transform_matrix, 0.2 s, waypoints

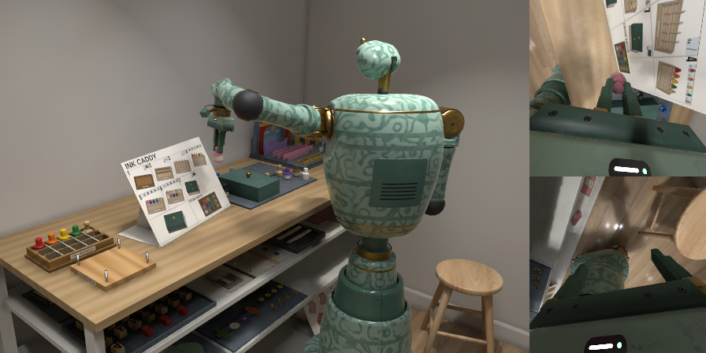R 351 -216 691, 0 0 -100, 0 -100 0, 110. L 159 568 1101, -6 11 -99, 87 48 0, 17. Base. Camera -1534 608 1573, 94 -12 -32, -12 -99 2
right matrix: 1.000 0.000 -0.003 0.351 0.000 -1.000 0.000 -0.216 -0.003 0.000 -1.000 0.691; gripper: 0.110
left matrix: -0.480 0.875 -0.065 0.159 0.868 0.484 0.113 0.568 0.130 -0.002 -0.991 1.101; gripper: 0.017
base: 0.000 0.000 0.000

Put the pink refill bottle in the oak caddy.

right matrix: 1.000 0.000 0.000 0.351 0.000 -1.000 0.000 -0.216 0.000 0.000 -1.000 0.691
left matrix: -0.480 0.875 -0.065 0.159 0.868 0.484 0.112 0.568 0.130 -0.002 -0.992 1.101; gripper: 0.000
base: -0.049 0.050 -0.001
